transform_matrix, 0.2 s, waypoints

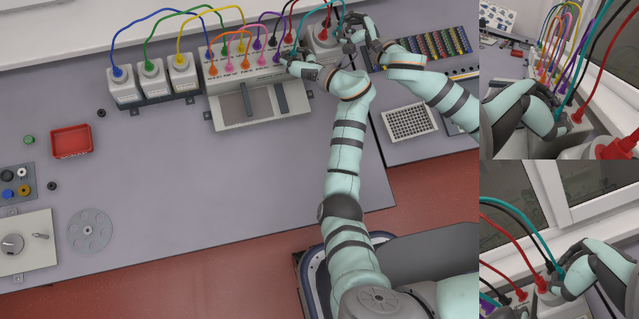R 694 59 886, 44 78 -44, 86 -51 -4, 5, tips 15 27 90, 15 52 92, 5 36 59. L 687 162 839, 90 -2 -44, 0 -100 4, 6, tips 14 -27 91, 15 -53 91, 5 -37 61. Base. Camera 191 412 1801, 25 -6 -97, -22 -98 0
right matrix: 0.252 0.862 0.440 0.694 0.361 -0.505 0.784 0.059 0.898 -0.039 -0.438 0.886; gripper: 0.005; thumb: 0.015 0.027 0.090; index: 0.015 0.052 0.092; middle: 0.005 0.036 0.059
left matrix: 0.437 -0.004 0.899 0.687 0.030 -0.999 -0.020 0.162 0.899 0.036 -0.437 0.839; gripper: 0.006; thumb: 0.014 -0.027 0.091; index: 0.015 -0.053 0.091; middle: 0.005 -0.037 0.061
base: 0.000 0.000 0.000

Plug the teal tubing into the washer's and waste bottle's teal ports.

right matrix: 0.251 0.862 0.440 0.694 0.360 -0.505 0.784 0.058 0.898 -0.039 -0.438 0.886; gripper: 0.006; thumb: 0.014 0.026 0.091; index: 0.015 0.052 0.091; middle: 0.005 0.036 0.062
left matrix: 0.437 -0.005 0.899 0.686 0.030 -0.999 -0.020 0.162 0.899 0.036 -0.436 0.839; thumb: 0.014 -0.026 0.091; index: 0.015 -0.052 0.091; middle: 0.005 -0.037 0.062
